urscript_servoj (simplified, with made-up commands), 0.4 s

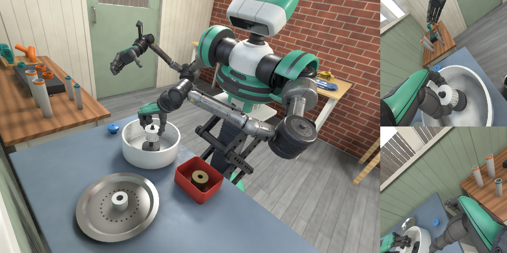R joints -6 38 41 125 -99 70 -120, 450 -336 216, 34 86 -38, 87 -45 -23, 96, tips 15 -12 123, 21 106 124, 4 106 125, -13 107 122, -28 104 102. L joints 78 33 -72 98 83 -63 -13, 496 -17 103, 0 0 -100, -29 96 0, 47, tips 15 -15 124, 23 -75 125, 6 -77 125, -10 -43 56, -22 -42 51. Torso joints 235. Camera 821 487 533, -59 -59 -55, -77 62 16
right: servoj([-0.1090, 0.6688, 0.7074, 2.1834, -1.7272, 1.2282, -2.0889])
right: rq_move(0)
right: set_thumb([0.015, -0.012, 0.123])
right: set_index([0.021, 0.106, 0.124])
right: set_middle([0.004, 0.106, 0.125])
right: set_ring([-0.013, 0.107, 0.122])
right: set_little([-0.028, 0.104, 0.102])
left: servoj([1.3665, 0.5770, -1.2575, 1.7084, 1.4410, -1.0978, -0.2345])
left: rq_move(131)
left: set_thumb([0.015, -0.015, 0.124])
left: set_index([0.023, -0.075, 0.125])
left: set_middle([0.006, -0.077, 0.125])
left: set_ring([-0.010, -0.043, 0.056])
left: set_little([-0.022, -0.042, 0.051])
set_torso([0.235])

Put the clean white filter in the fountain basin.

right: servoj([-0.1120, 0.6654, 0.7056, 2.1811, -1.7282, 1.2262, -2.0941])
left: servoj([1.3289, 0.5780, -1.2972, 1.6944, 1.4130, -1.0387, -0.2524])
left: rq_move(170)
left: set_thumb([0.017, -0.029, 0.122])
left: set_index([0.023, -0.070, 0.124])
left: set_middle([0.006, -0.070, 0.124])
left: set_little([-0.021, -0.041, 0.052])
set_torso([0.237])
